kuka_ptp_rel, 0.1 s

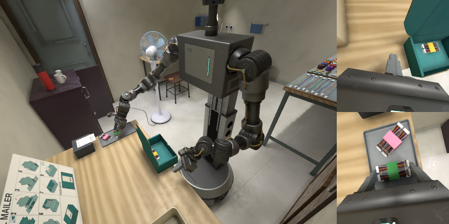R joints 25 32 -28 81 -43 -51 70, 605 -340 821, 50 1 -87, 1 -100 0, 87. L joints -6 12 3 119 -55 -56 39, 460 206 884, 63 -30 -72, -43 -90 0, 0. Torso joints 854. Base. Camera 690 583 1584, -41 -69 -60, -83 56 -8

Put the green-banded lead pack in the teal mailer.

R: PTP_REL {A1 0.07, A2 0.06, A3 0.36, A4 0.41, A5 -0.77, A6 -0.30, A7 0.48}
R: GRIP(84.4)
L: GRIP(0.1)
